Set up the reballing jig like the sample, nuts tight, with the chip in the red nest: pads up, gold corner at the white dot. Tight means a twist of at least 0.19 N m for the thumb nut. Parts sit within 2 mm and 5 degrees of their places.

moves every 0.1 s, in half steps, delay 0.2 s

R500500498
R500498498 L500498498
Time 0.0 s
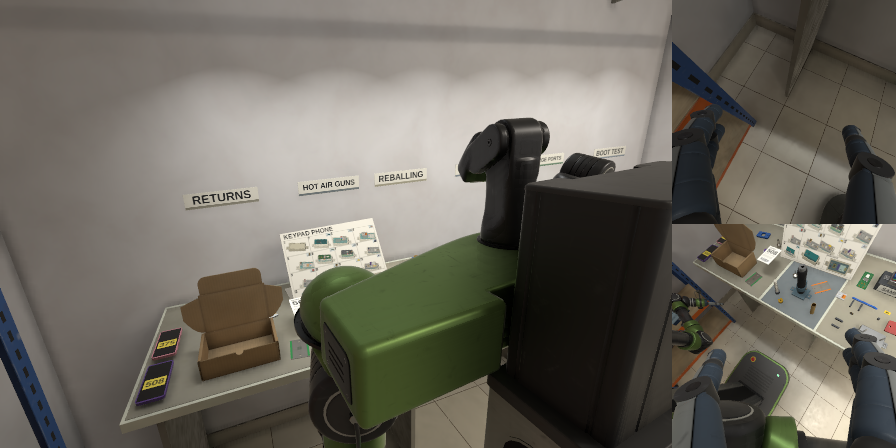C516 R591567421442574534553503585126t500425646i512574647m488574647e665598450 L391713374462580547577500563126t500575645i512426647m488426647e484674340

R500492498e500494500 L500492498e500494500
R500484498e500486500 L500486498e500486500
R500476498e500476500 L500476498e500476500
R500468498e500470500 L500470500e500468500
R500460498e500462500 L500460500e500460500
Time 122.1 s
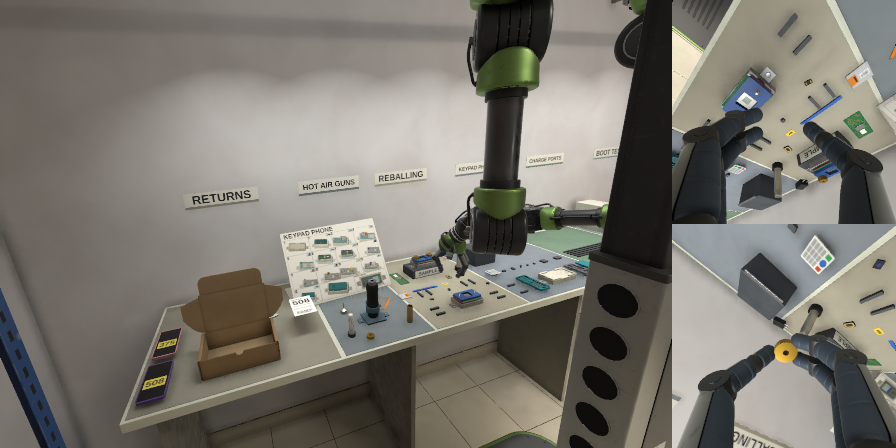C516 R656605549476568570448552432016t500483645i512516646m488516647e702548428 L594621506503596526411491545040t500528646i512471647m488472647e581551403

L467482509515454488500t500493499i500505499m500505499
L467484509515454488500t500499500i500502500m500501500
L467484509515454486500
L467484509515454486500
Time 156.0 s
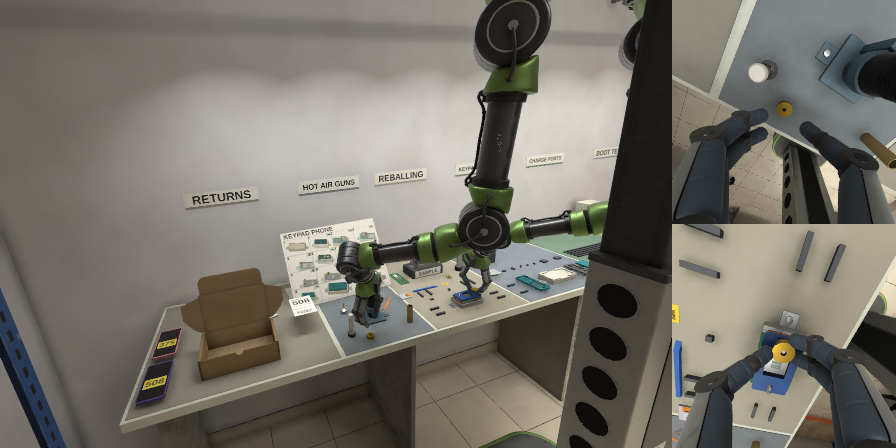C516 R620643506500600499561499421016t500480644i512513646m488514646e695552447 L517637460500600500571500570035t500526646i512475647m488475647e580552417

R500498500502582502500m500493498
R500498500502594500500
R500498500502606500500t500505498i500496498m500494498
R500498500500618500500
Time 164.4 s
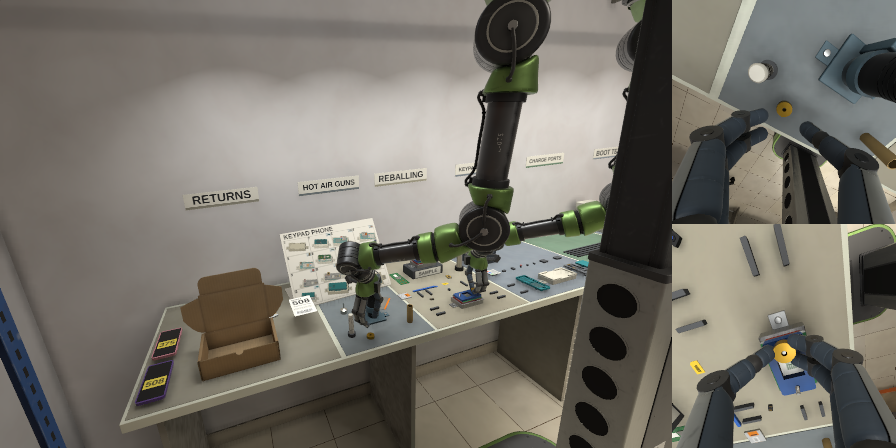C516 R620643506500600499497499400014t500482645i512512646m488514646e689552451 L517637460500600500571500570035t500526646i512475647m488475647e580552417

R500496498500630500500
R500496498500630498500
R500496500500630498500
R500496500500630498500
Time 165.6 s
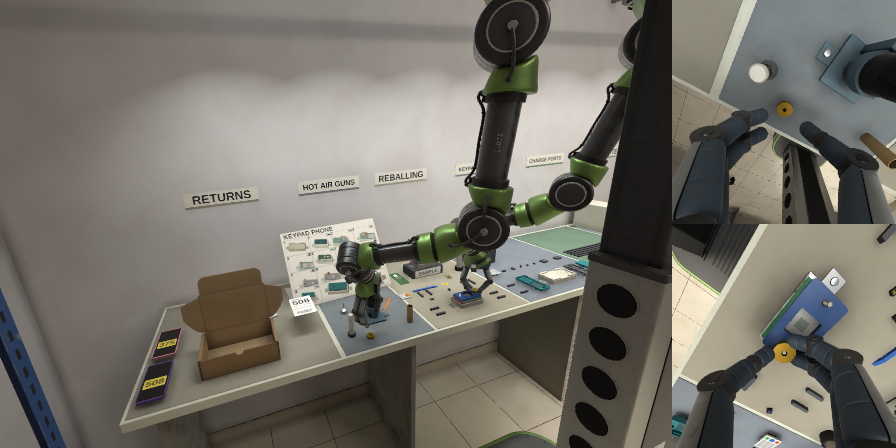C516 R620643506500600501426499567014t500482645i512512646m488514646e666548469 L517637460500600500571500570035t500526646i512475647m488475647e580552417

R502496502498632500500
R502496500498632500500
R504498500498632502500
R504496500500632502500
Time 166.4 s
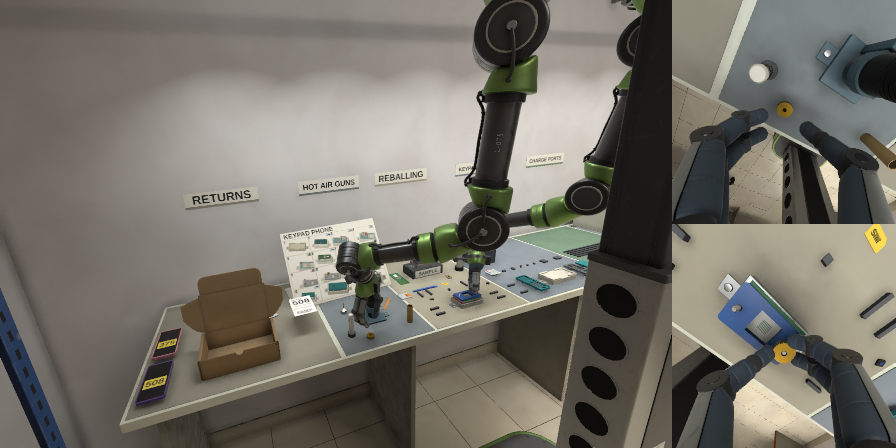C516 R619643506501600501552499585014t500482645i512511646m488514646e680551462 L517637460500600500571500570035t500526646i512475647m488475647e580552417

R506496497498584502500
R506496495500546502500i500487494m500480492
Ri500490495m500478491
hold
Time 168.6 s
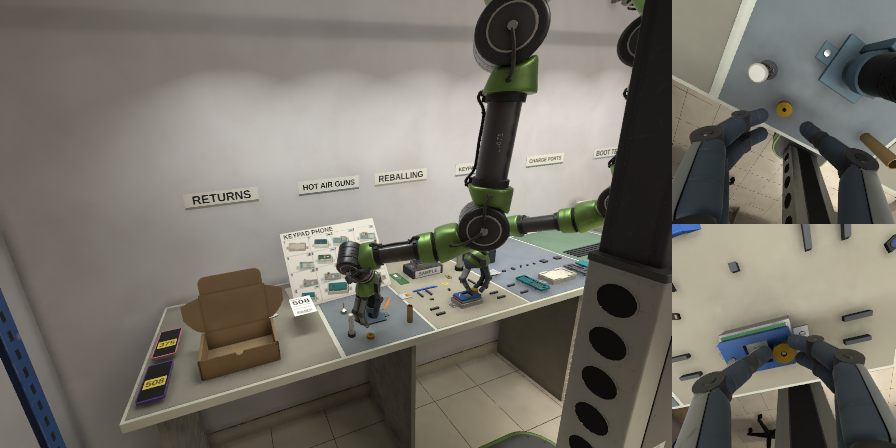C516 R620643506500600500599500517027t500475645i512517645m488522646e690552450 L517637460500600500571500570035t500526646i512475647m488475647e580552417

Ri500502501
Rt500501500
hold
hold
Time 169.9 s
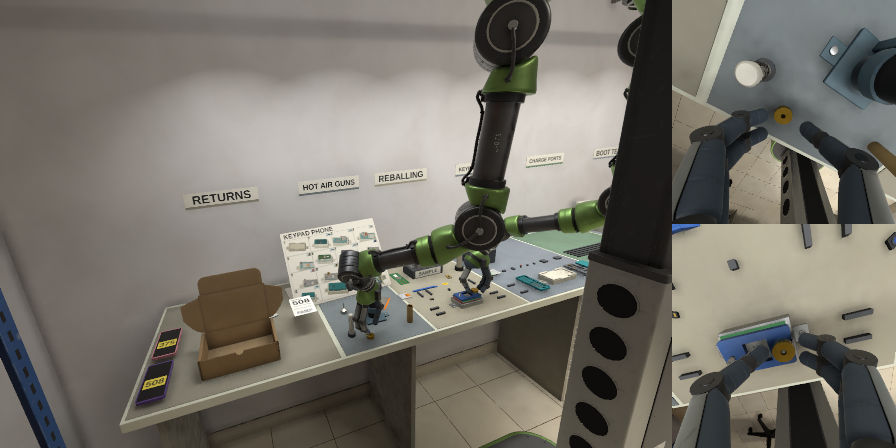C516 R620643506500600500599500516032t500475645i512524646m488524646e690552450 L517645460500600500570500571035t500526646i512475647m488475647e576552418

L504520498
L502514498
L502510498
hold
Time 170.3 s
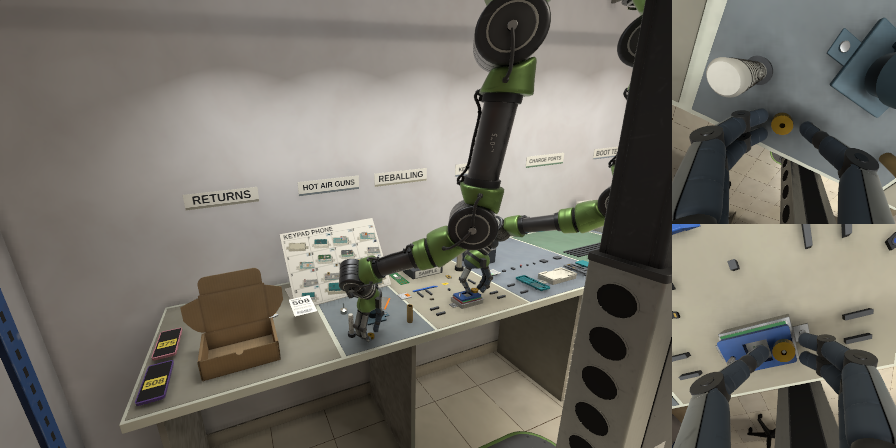C516 R620643506500600500599500516032t500475645i512524646m488524646e690552450 L517650460500600500570500571035t500526646i512475647m488475647e574552419

L502502500
hold
Lt500495500i500506500m500505500
hold
Lt500495500m500506500
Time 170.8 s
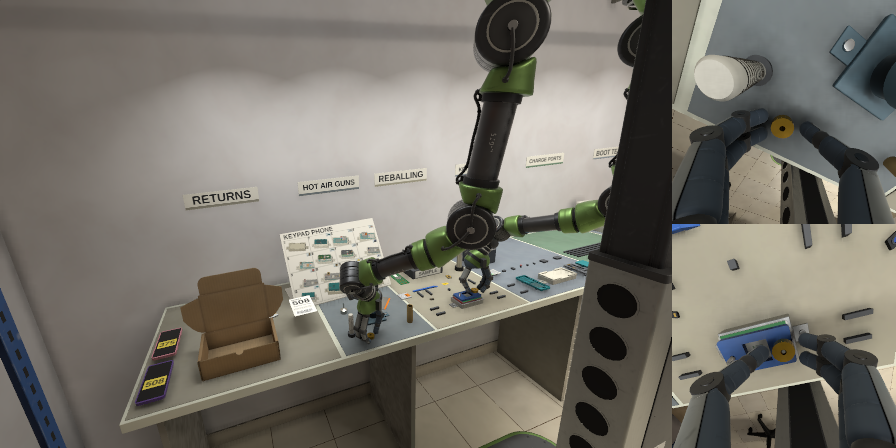C516 R620643506500600500599500517032t500475645i512524646m488524646e690552450 L517651460500600500570500571034t500526646i512475647m488475647e574551419

Lt500495500i500506500m500506500
Lt500495500i500506500m500505500
Lt500495500m500506500
Lt500495500i500506500m500506500
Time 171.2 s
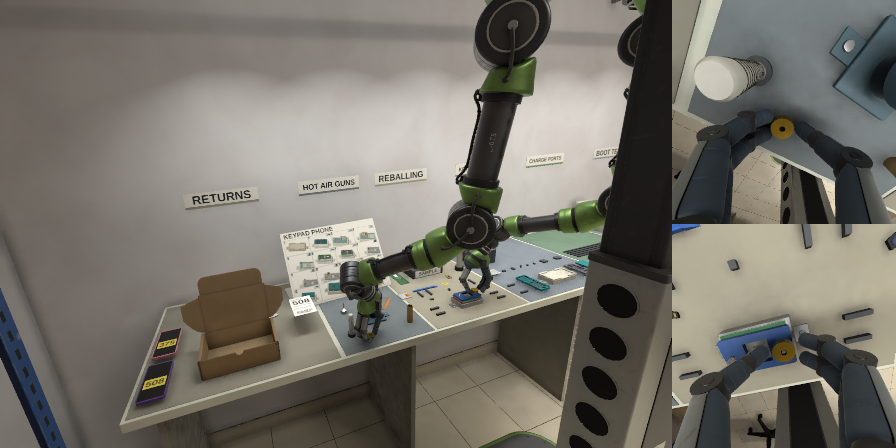C516 R620643506500600500599500516032t500475645i512524646m488524646e690552450 L517651460500600500570500571020t500519646i512482647m488481647e574551419

Lt500499499i500502499m500501499
Lt500495498i500504498m500504498
Lt500491496i500507497m500507497
Lt500488496i500508497m500508497
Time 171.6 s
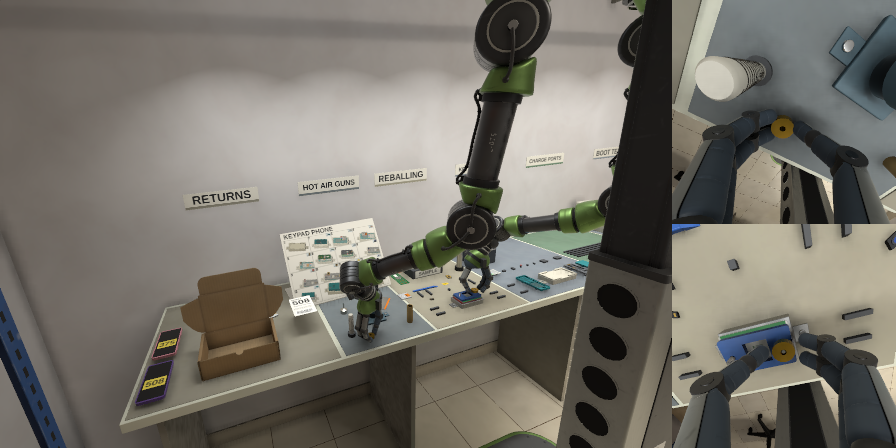C516 R620643506500600500599500516032t500475645i512524646m488524646e690552450 L517651460500600500570500571018t500518646i512484647m488483647e574551419

Lt500489496
Li500508497
Lm500508497
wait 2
R502496498 L502496498
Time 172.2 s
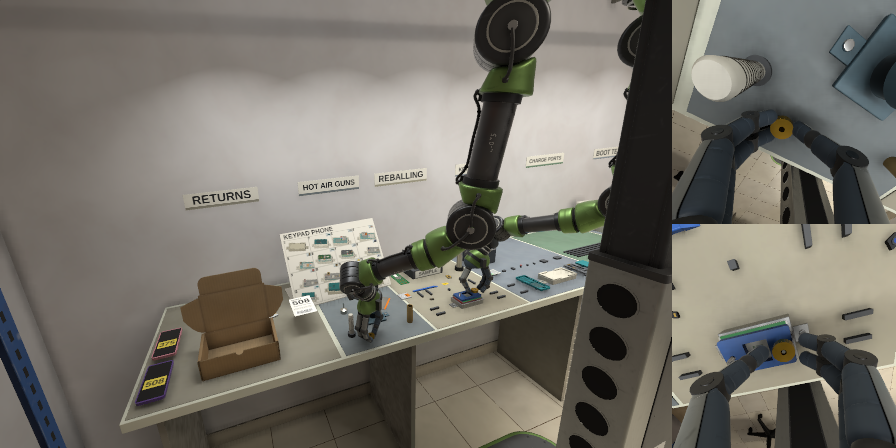C516 R620643506500600500599500516032t500475645i512524646m488524646e690552450 L517651460500600500570500571016t500516645i512484646m488484646e574551419

R502492498 L502492498
R502482498 L500482498
R502472500 L500466498
R504456504502502502500 L496440498
R507446511508504501500 L494416497500498502500
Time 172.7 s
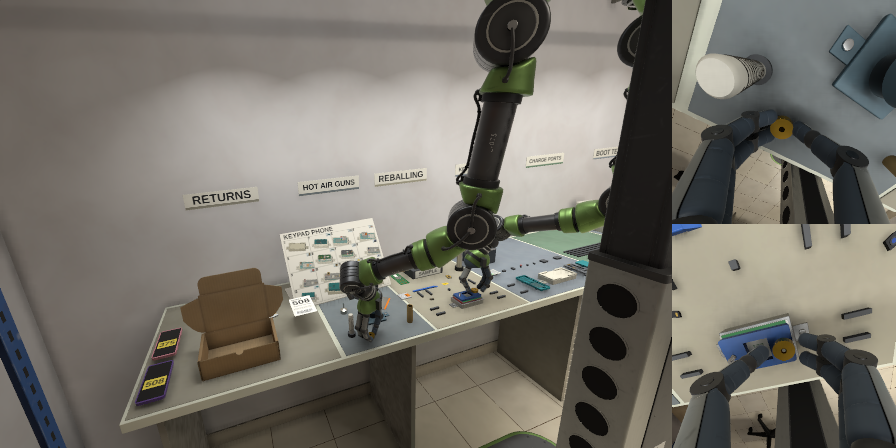C516 R620641506500600500599500516032t500475645i512524646m488524646e690552449 L517650460500600500570500571016t500516645i512484646m488484646e575552419

R517446526515510505500 L492392499502500504500
R524452544523518508500 L490376505505502508500
R538468561527524511500 L494368517507506511500
R548482576531528513500 L495370533510508515500
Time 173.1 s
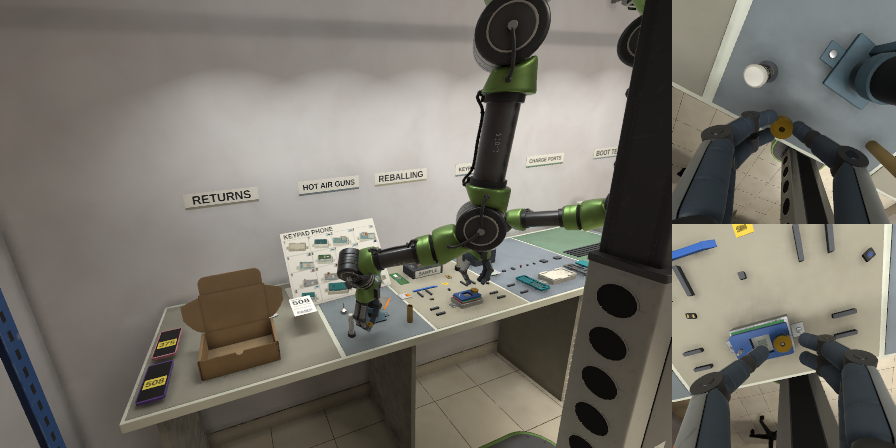C516 R621633509498600505599501513032t500475645i512524646m488524646e694552445 L516636460499600501570500571016t500516645i512484646m488484646e581552416

R557496587533530513500 L498382557516512521500
R560502595533532513500 L501400576521516526500
R564506598535530513500 L505424594525518530500
R566506602536530515500 L510446605529518531500
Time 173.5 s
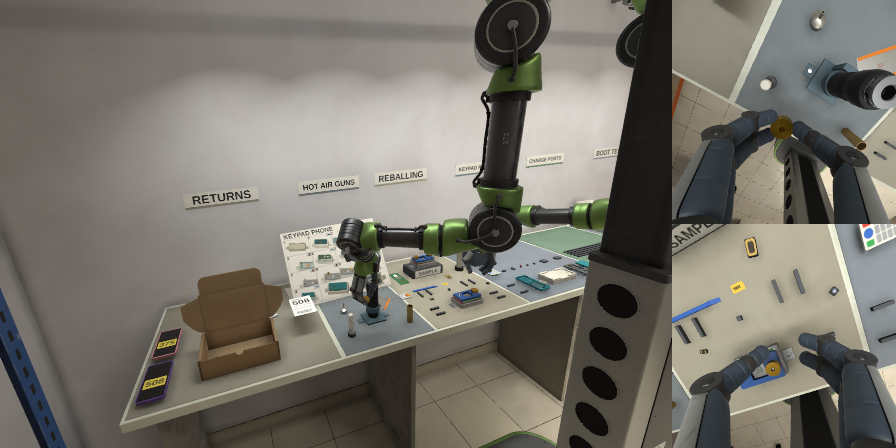C516 R628630522493597523600507498032t500475645i512524646m488524646e696551441 L515616466490599508574502568016t500516645i512484646m488484646e586552414

R571504604536528515500 L519468615533518529500
R574502603536528517500 L528484620535518527500
R580502597536528519500 L540500621536516523500
R585502590534528521500 L552510619538516518500
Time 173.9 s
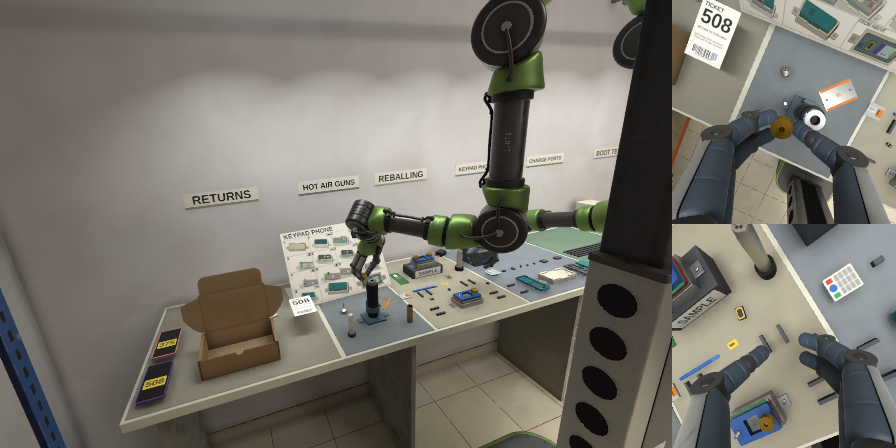C516 R639631540491590542597517484032t500475645i512524646m488524646e693551440 L516607484475593525580505560016t500516645i512484646m488484646e589552412

R590498582534528521500 L564518614536516515500
R596494573532526521500 L575524607533516509500
R600490558532524523500 L588528598528514501500
R599484547530522523500 L601530585524512496500
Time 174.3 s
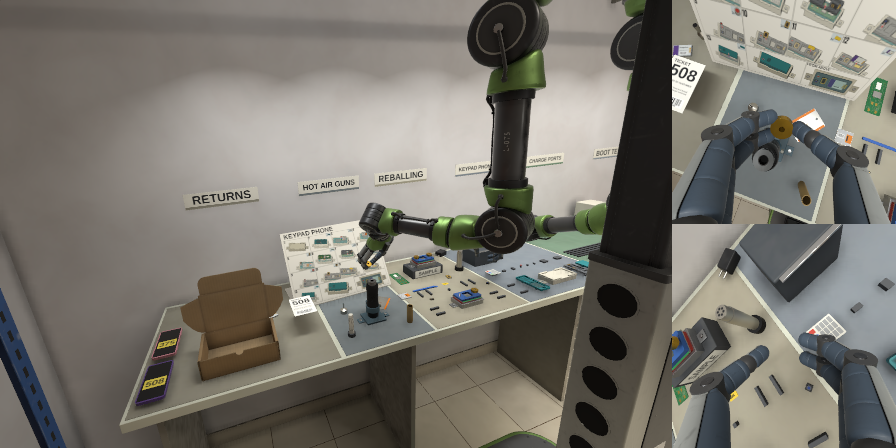C516 R652631555488580560591532474032t500475645i512524646m488524646e690552443 L524608505469584545584503554016t500516645i512484646m488483646e589552411

R584482532526520520500 L613530567515512488500
R560482522519514514500 L621528548506510483500
R535488511 L627526528496510478500
L632524509487508475500
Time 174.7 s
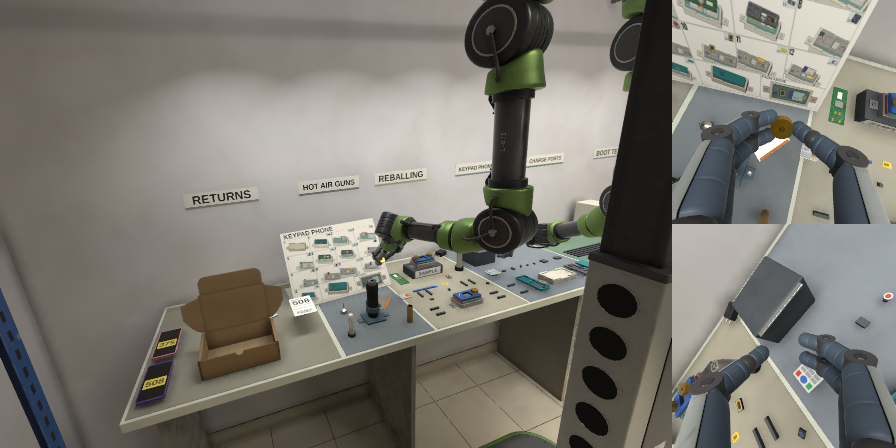C516 R667629563487568573583548470032t500475645i512524646m488524646e689552445 L541613519474578557588494548016t500516645i512484646m488483646e588552409

L632522489477506474500
L628520475469502475500
L623518462462500478500
L618518454458498480500
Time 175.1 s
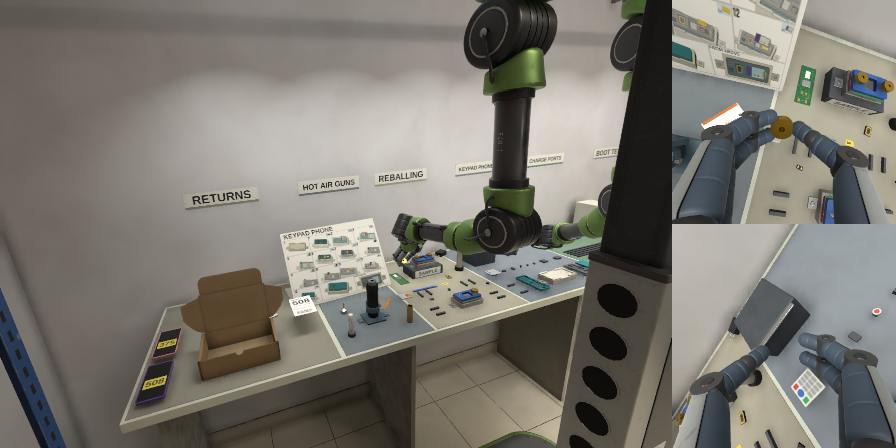C516 R671628564487565575581551470032t500475645i512524646m488524646e689552445 L563617520487585551588486545016t500516645i512484646m488483646e588552407

L614520451456496482500
L614524449454494486500
L612534449455492490500
L610544451457490494500
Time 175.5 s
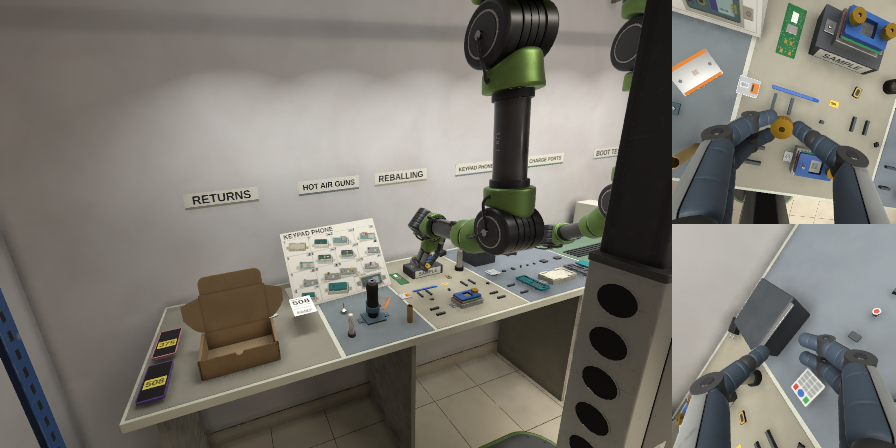C516 R671628564487565575581550470032t500475645i512524646m488524646e689552445 L582621513497596529586488549016t500516645i512484646m488483646e586552405

L596556456464490498500
L579562462472490499500
L552554473482492500500
L528540483
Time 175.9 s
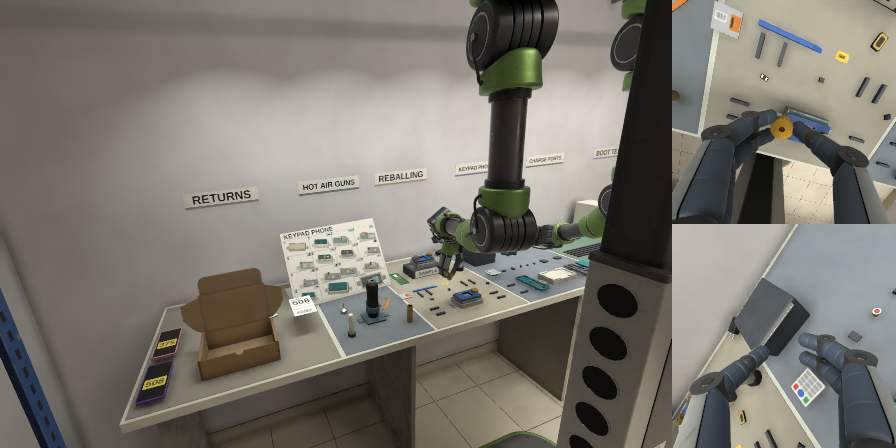C516 R670628564487565575581550470032t500475645i512524646m488524646e689552445 L600629505498600506583498556016t500516645i512484646m488483646e584552408

L511522491496498498500
hold
hold
hold
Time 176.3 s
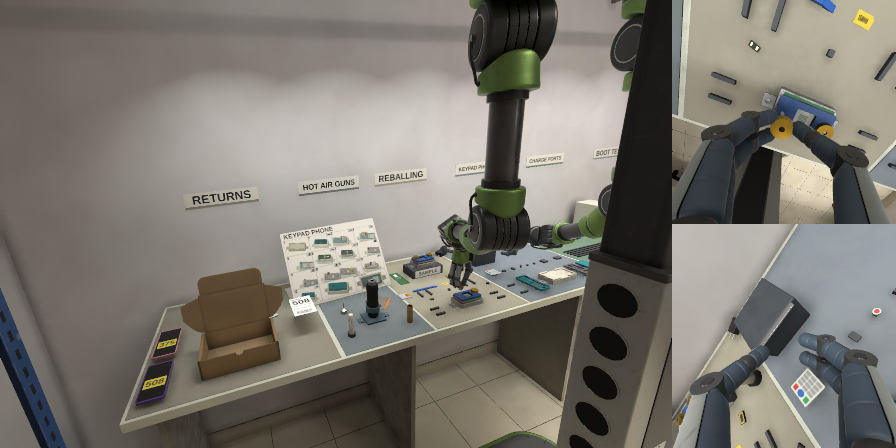C516 R671628564487565575581550470032t500475645i512524646m488524646e689552445 L605635502498600499582502558016t500516645i512484646m488483646e584552410

hold
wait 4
L498504498
L498510500
L498516500
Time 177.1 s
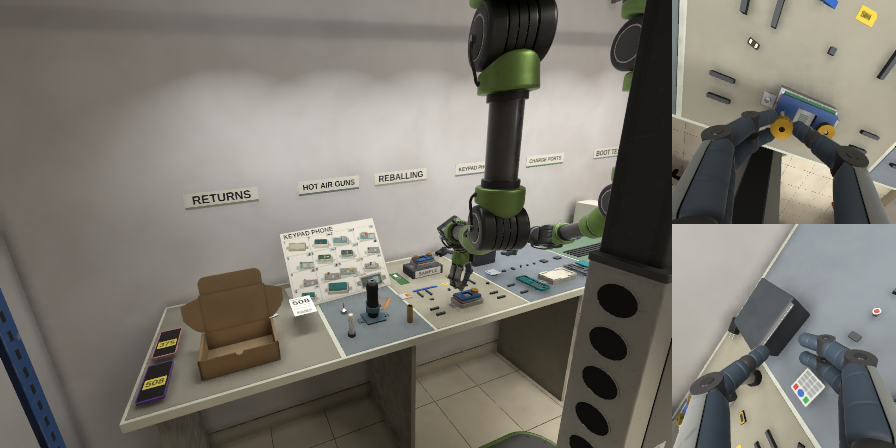C516 R671628564487565575581550470032t500475645i512524646m488524646e689552445 L605636502499600499582502558016t500516645i512484646m488483646e584552410

L500520500500500502500
L500520498
L500516498
L500514498
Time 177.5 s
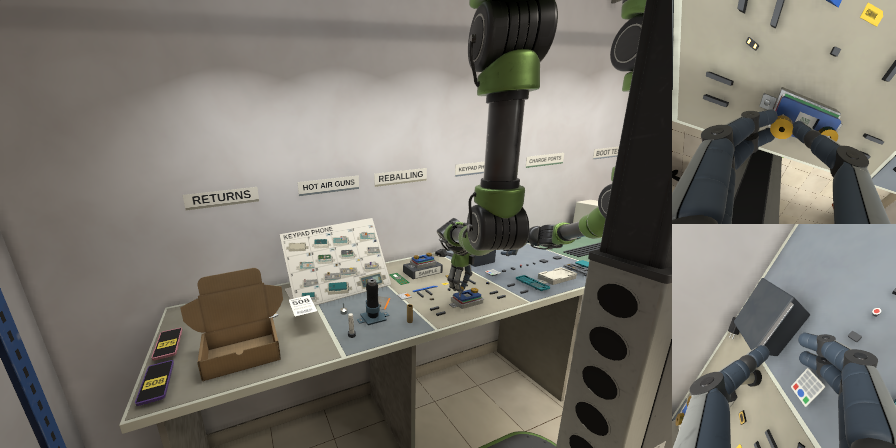C516 R670628564487565575581550470032t500475645i512524646m488524646e689552445 L604639502498600499582502558016t500516645i512484646m488483646e584552412

L500510498
L500512496502500498500
L498510496
L498510496
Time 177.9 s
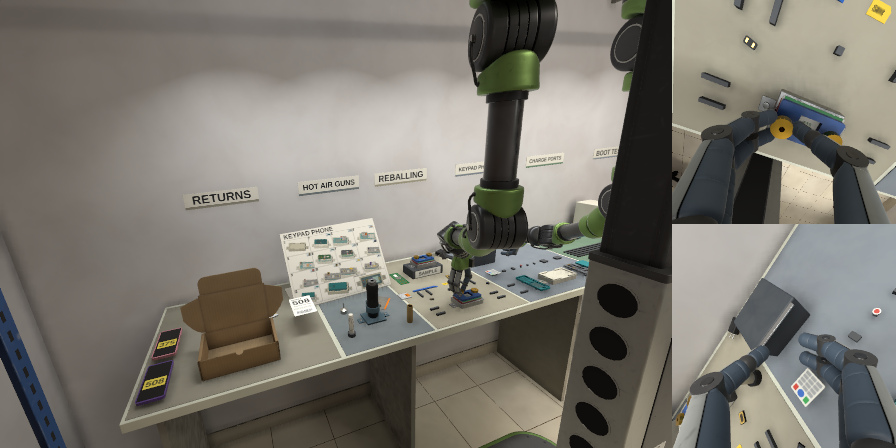C516 R671628564487565575581550470032t500475645i512524646m488524646e689552445 L604641502498600499582502558016t500516645i512484646m488484646e584552412

L498508496502500498500
hold
hold
hold
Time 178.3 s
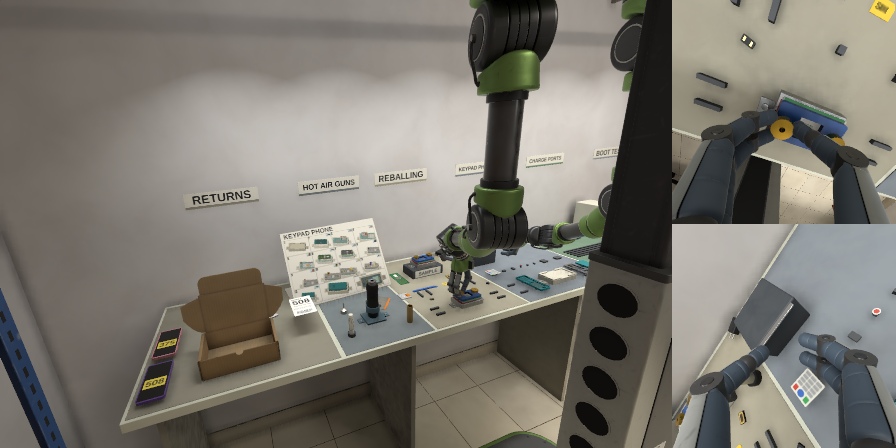C516 R671628564487565575581550470032t500475645i512524646m488524646e689552445 L604642502499600500582500558016t500517645i512485646m488484646e584552412

R500500498
hold
hold
L498502496500536500500
L498502496498574500500
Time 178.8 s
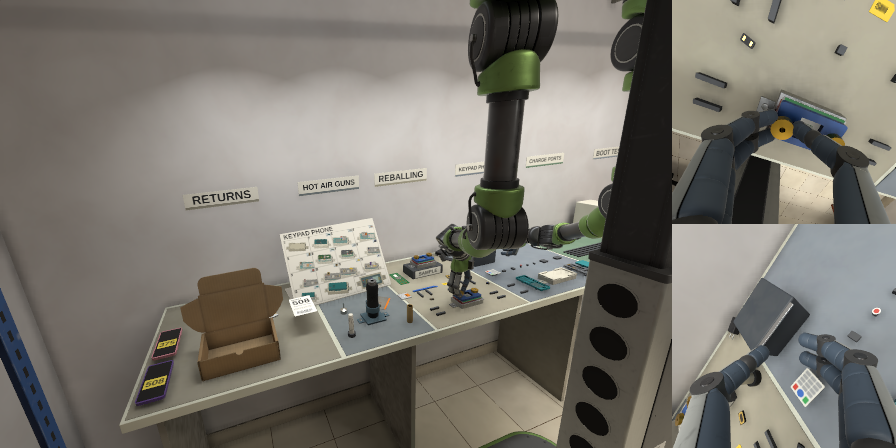C516 R671628564487565575581550470032t500475645i512524646m488524646e689552446 L604642502500600500582500558015t500517645i512485646m488484646e584552412

L498502496498608500500
L498502496498624500500
L498502496500632498500
L498502498500634498500
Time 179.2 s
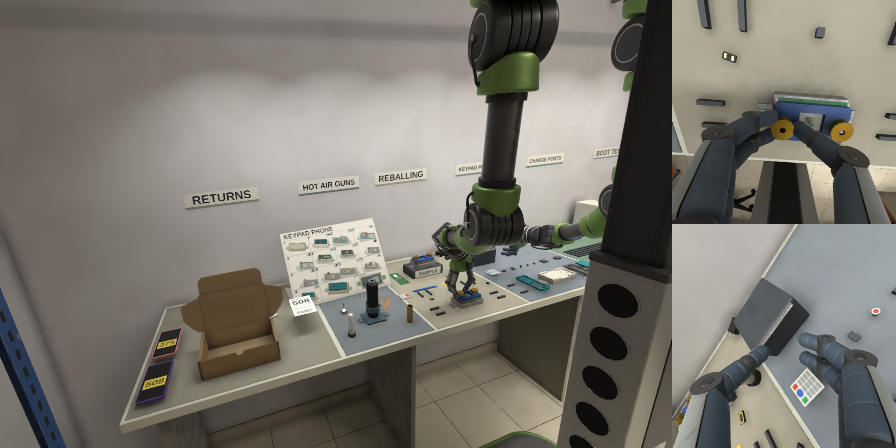C516 R671628564487565575581550470032t500475645i512524646m488524646e689552446 L604642502499600500599501513015t500517645i512485646m488484646e585552420

L498500498498634498500
L498500498498634500500i500506499m500506499
L498500498498634500500
L498500498498632500500
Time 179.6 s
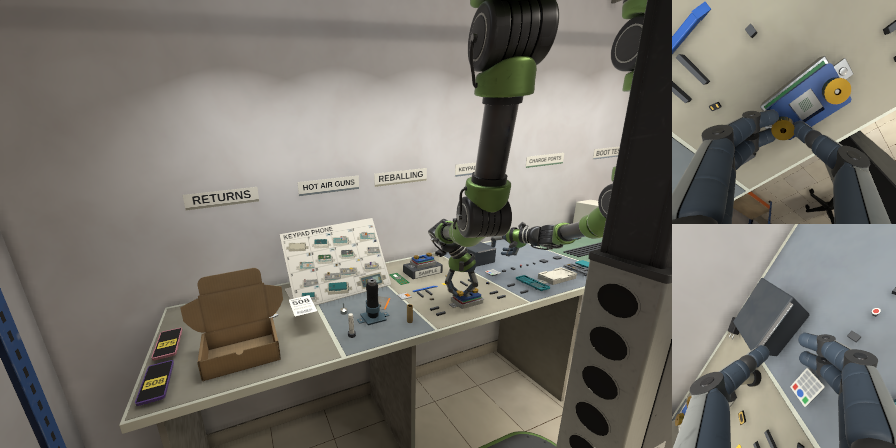C516 R671628564487565575581550470032t500475645i512524646m488524646e689552445 L604642501500600501576501434015t500518645i512486646m488485646e586550433

L498500500498632502500
L498500500498632502500
L498500500498634502500
L498500500498634500500
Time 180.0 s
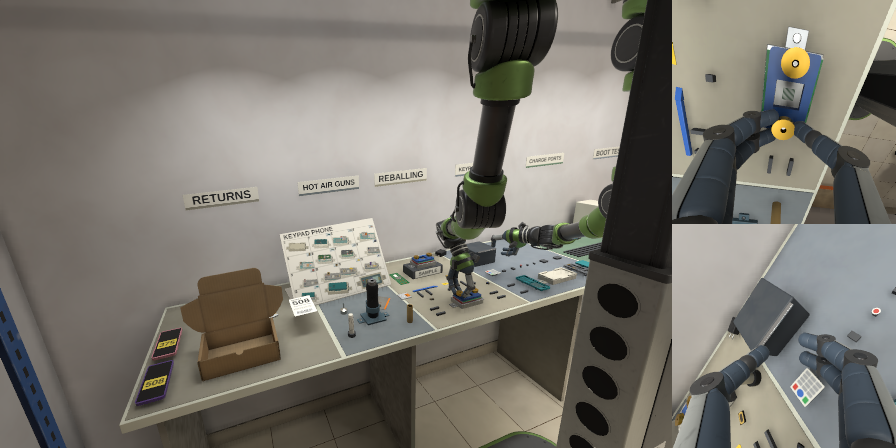C516 R671628564487565575581550470032t500475645i512524646m488524646e689552445 L604642501500600501521501402015t500518645i512486646m488485646e589548442

L498500500498634500500
L498500500498634502500
L500500500500634502500
L500500502500634502500
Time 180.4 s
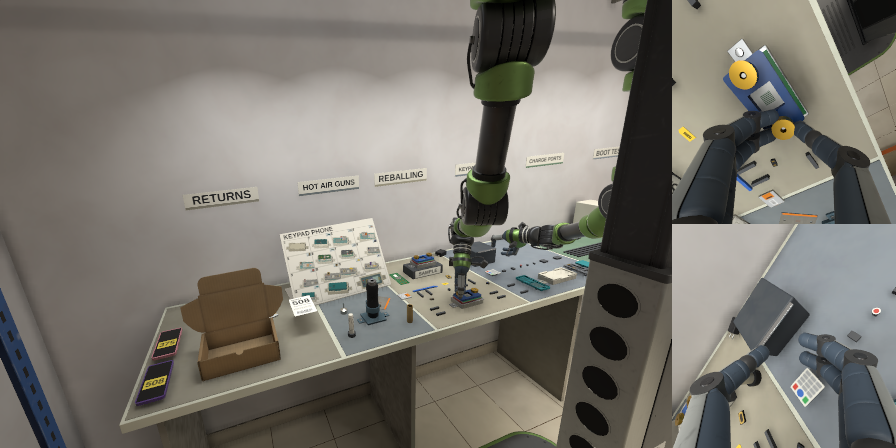C516 R671628564487565575581550470032t500475645i512524646m488524646e689552445 L604642501501600500448500414016t500518645i512486646m488485646e592548442

L500500500500634502500
R500498498 L500500502500634502500
L500500500500634502500
L500500500500634500500
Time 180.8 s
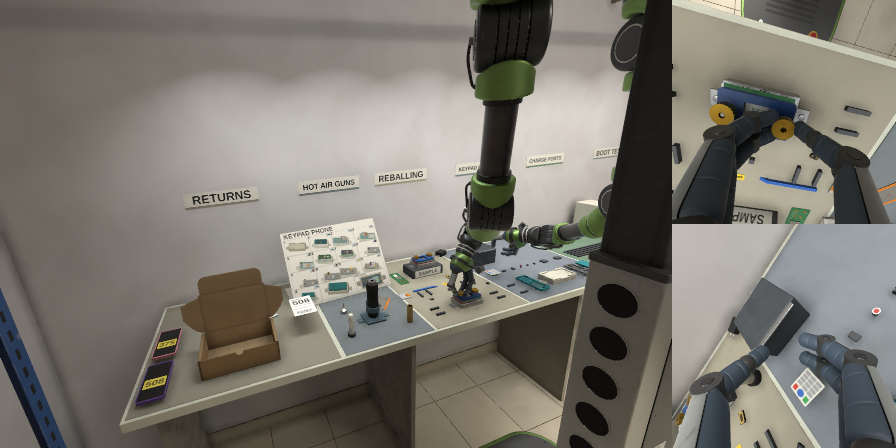C516 R671628564487565575581550470032t500475645i512524646m488524646e689552445 L604642501500600500404500473016t500518645i512486646m488485646e592550434

L500500500502634500500
L502500500502634500500
L502500500502630500500
L502500500502624500500
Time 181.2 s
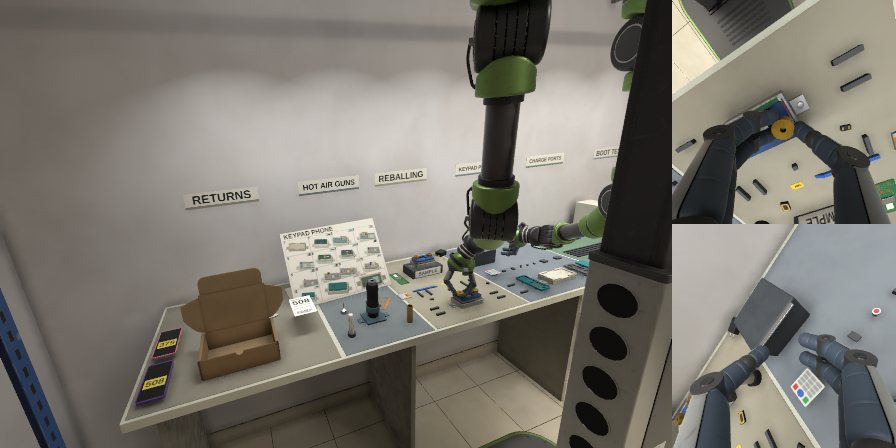C516 R671628564487565575581550470032t500475645i512524646m488524646e689552445 L604642501500600499411501545016t500518645i512485646m488485646e587552422

L502500500502614500500
L502500498502602500500
L502500498502590500500
L502500498502580500500
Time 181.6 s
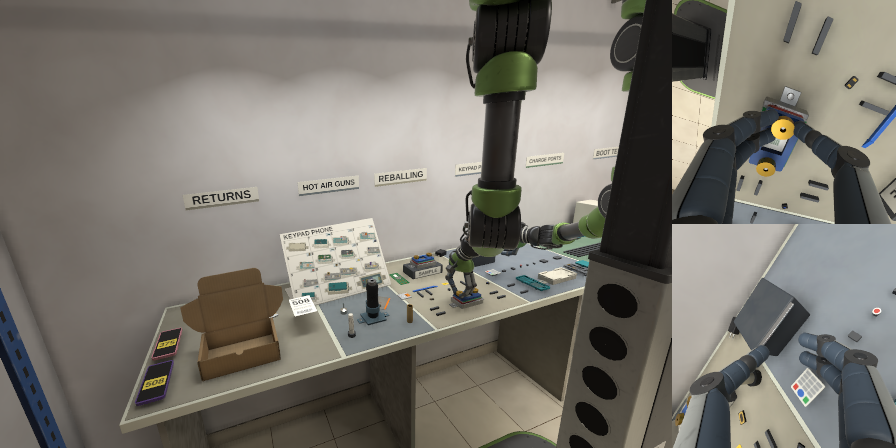C516 R670628564487565575581550470032t500475645i512524646m488524646e689552445 L604642501500600499457501590016t500518645i512485647m488485646e583552412

L502500498504570500500
L502500498504560500500
L500500498504540500500
L502500498502522500500
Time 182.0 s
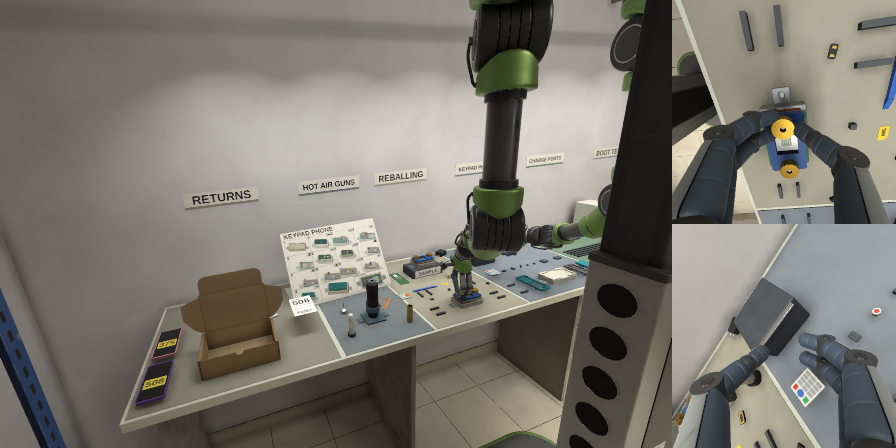C516 R671628564487565575581550470032t500475645i512524646m488524646e689552445 L604642502499600500498500600016t500518645i512485647m488485646e583552408

hold
hold
hold
hold
